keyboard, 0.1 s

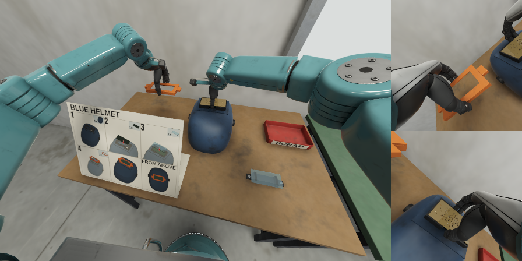R 82 362 506, 0 100 2, 21 -2 98, 54, tips 15 12 124, 24 81 125, 6 81 125. L -144 299 524, 0 100 2, -21 2 -98, 67, tips 16 -4 124, 20 -86 125, 4 -86 126. Base. Camera 535, 0 75 67, 100 0 0

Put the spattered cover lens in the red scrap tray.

R> r5 x15 L> x16
